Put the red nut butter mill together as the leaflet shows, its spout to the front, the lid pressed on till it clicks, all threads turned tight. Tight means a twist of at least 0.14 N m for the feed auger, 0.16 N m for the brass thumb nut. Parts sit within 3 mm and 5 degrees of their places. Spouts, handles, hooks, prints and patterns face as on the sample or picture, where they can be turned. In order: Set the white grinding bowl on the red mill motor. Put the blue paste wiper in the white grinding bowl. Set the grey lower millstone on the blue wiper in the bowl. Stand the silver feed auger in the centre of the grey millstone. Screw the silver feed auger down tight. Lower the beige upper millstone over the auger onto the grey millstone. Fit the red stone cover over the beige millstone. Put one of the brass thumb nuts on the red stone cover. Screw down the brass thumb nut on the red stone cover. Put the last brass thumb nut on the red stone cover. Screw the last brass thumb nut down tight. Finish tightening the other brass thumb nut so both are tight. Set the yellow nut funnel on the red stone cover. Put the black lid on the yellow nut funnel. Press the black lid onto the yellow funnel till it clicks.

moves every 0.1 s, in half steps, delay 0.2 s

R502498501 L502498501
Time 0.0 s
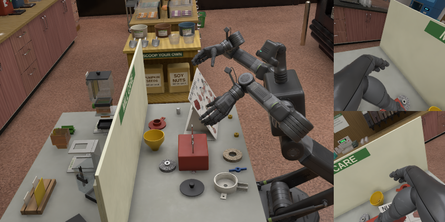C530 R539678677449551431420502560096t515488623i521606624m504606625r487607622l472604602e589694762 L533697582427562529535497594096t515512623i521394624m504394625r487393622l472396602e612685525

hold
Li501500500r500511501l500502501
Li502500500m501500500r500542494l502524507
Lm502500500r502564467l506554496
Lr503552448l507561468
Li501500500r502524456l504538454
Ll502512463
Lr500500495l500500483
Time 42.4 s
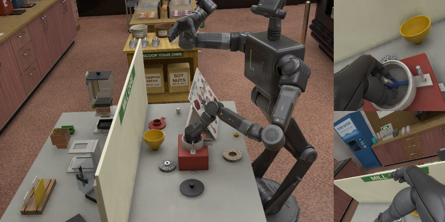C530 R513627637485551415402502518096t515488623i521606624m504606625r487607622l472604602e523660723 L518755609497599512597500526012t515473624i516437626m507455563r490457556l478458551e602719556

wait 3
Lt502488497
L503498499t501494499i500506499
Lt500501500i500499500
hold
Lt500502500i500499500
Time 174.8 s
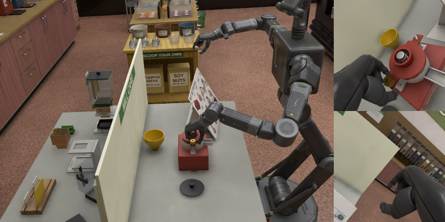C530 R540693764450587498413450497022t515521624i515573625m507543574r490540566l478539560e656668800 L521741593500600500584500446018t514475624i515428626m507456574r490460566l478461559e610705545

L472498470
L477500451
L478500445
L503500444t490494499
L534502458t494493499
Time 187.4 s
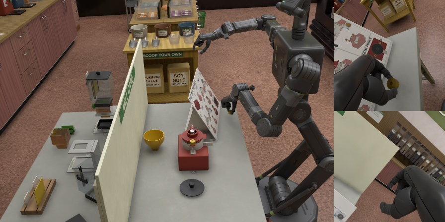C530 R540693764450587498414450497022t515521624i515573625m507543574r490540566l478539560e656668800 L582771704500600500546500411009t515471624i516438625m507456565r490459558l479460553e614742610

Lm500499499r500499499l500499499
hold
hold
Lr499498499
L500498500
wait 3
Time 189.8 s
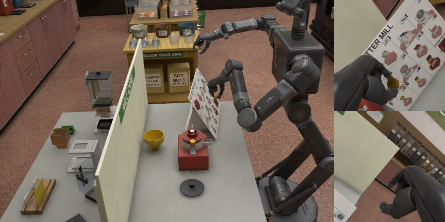C530 R540693764450587498413450497022t515521624i515573625m507543574r490540566l478539560e656668800 L555726672500600500586500449010t516471624i516438625m507455563r490457556l478458551e585719593

L423506405500454500500
L424512403499454502500
L425516406499456502500
L427520407497456501500
L433526416498458499500
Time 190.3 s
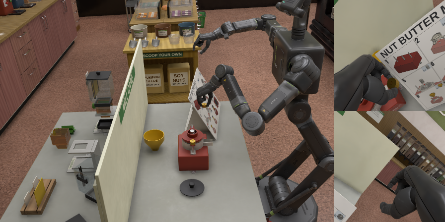C530 R540693764450587498414450497022t515521624i515573625m507543574r490540566l478539560e656668800 L534727646501600500599499490010t516471624i516438625m507455563r490457556l478458551e587717580

L441530426500464500500
L454530442499472502500
L469528456499480502500
L483520475e505500492
L493514488500496500500e504498493
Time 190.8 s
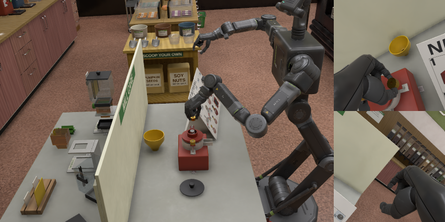C530 R540693764450587498414450497022t515521624i515573625m507543574r490540566l478539560e656668800 L520734629501600500598499517010t516471624i516438625m507455563r490457556l478458551e589717577

L499506497
L501502498
hold
hold
hold
hold
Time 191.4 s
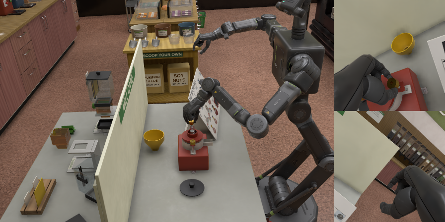C530 R540693764450587498413450497022t515521624i515573625m507543574r490540566l478539560e656668800 L519737627501600500598499520010t516471624i516438625m507455563r490457556l478458551e590717576

hold
hold
L504498498
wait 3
L501500498501498503500
L502504497
L504508498
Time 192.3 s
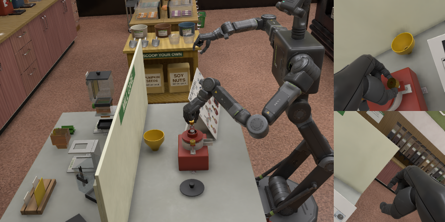C530 R540693764450587498414450497022t515521624i515573625m507543574r490540566l478539560e656668800 L519737627501600500598499520010t516471624i516438625m507455563r490457556l478458551e590717575

L502510497
L501508498
L501508498
L501508498
L501508498
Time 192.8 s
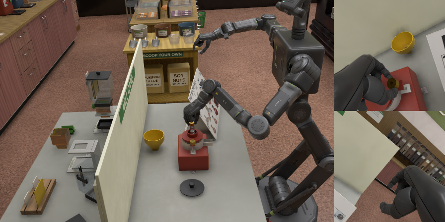C530 R540693764450587498414450497022t515521624i515573625m507543574r490540566l478539560e656668800 L519739627500600500598500521010t516471624i516438625m507455563r490457556l478458551e591718575

L501508498
L501508498
L501508498
hold
L501498498
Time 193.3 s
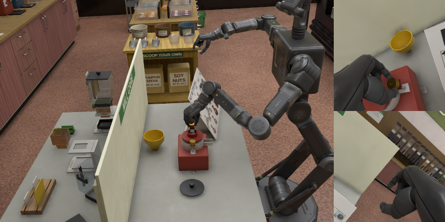C530 R540693764450587498414450497022t515521624i515573625m507543574r490540566l478539560e656668800 L519741627500600500598500521010t516471624i516438625m507455563r490457556l478458551e592719575

hold
hold
hold
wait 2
L499500497500512500500
L499500497500540500500
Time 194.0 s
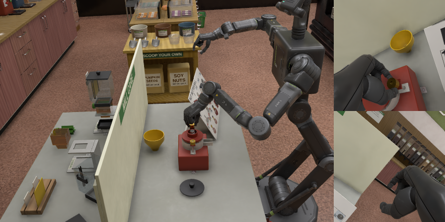C530 R540693764450587498414450497022t515521624i515573625m507543574r490540566l478539560e656668800 L519741627500600500598500521010t516471624i516438625m507455563r490457556l478458551e592719575

L501500498500564500500
L501498498500574500500
L501498498502562501500t500483494
L501498498502534501500
hold
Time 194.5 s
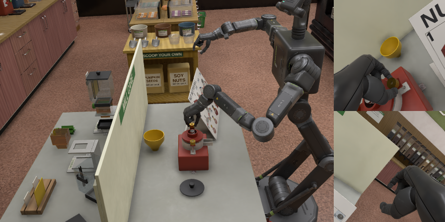C530 R540693764450587498414450497022t515521624i515573625m507543574r490540566l478539560e656668800 L519741627500600499599500484009t516471624i516437625m507455563r490457556l478458551e595716568

hold
hold
Lt501486496i501514496
Lt500495499i500505499
Lt500501500i500499500
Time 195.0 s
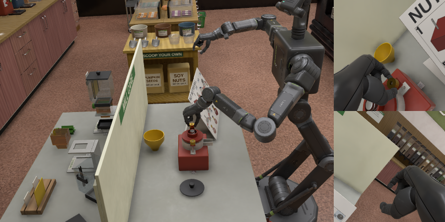C530 R540693764450587498414450497022t515521624i515573625m507543574r490540566l478539560e656668800 L519741627499600500595500470010t515471624i516437626m507455563r490457556l478458551e595715565

Lt500501500
Lt500502500i501499500
Lt500502500i500498500
Lt500503500i500497500
Lt500502500
Lt500501500i500498500m500501504r500502504l501502502
Lm500502507l500501503
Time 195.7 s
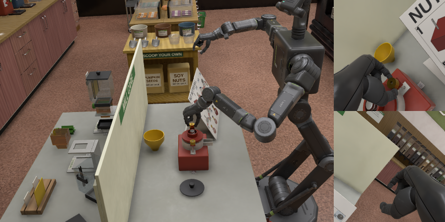C530 R540693764450587498414450497022t515521624i515573625m507543574r490540566l478539560e656668800 L519741627500600500595500470016t515474624i516433626m507455563r490457556l478458551e595715565

Lm500502508r500502507l501502506
Lm499500506r500500504l500500504
L501498496r500500504l500500502
L496500481i499500499m500500502l500500502
L492500464501500498500m500500502r500500502
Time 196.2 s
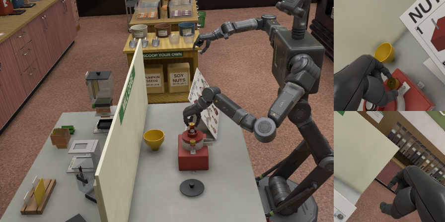C530 R540693764450587498414450497022t515521624i515573625m507543574r490540566l478539560e656668800 L519741627500600500595500470016t515475624i516431626m507457571r490459562l478460556e595715565

L506502461r500500502
L525500476l501500501
L526498507r500501501
L515498536
L509498551r500501501l500501501
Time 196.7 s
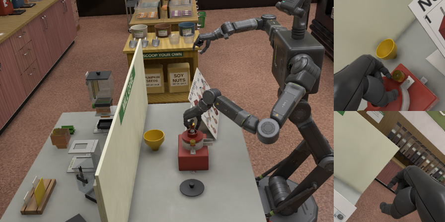C530 R540693764450587498413450497022t515521624i515573625m507543574r490540566l478539560e656668800 L520742621500600500595500470016t515475624i515431625m506457574r490459565l478460558e598714561

L512500555i501502500
L489500546i502507500
L458498528i501506500
L457496493i500502500
L479498463
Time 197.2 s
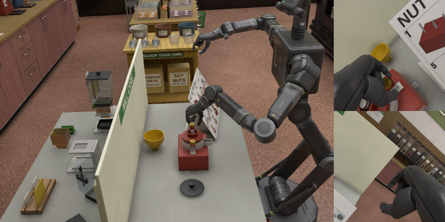C530 R540693764450587498413450497022t515521624i515573625m507543574r490540566l478539560e656668800 L522742632500600500595500470017t515475624i515430625m506457574r490460566l478461559e595716567

L490500446i500499500
L490500439t493498500
L513500444
L542500465t493492499
L544500502t499498500
